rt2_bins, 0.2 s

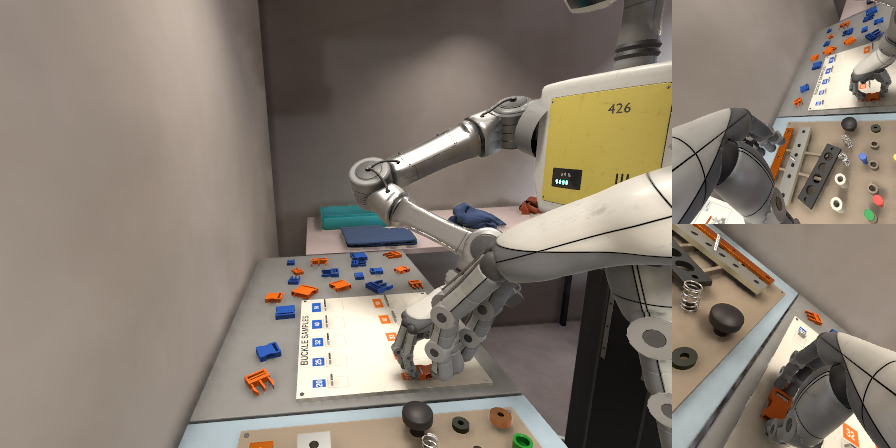R 484 13 825, 2 -1 -100, 97 -23 2, 33, tips 14 25 134, 26 74 135, 7 74 135, -11 46 60. L 602 343 1066, 0 0 -100, -50 86 0, 104, tips 9 10 133, 25 -112 135, 6 -113 135, -11 -113 131. Base. Camera 789 488 1224, -29 -93 -23, -95 30 -4

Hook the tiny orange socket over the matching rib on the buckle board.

0 128 128 129 128 128 128 172 128 122 129 128 131 129 128 131 129 128 128 128 128 128 128 128 128 128 0 128 128 128 128 128 128 128 128 128 128 128 128 128 128 128
